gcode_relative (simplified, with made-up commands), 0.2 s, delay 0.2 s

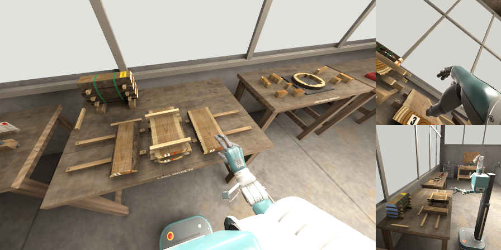R 379 -243 134, 89 11 -43, 43 7 90, 85, tips 15 -4 125, 24 97 125, 6 97 126, -10 40 66, -22 39 60. Base. Head -15 50. Camera 123 -24 649, 62 -17 -77, -26 -97 0

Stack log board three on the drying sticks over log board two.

G91 G1 X-4.5 Y-4.0 Z-18.5 A0.3 B-6.1 C-1.2 S85.2
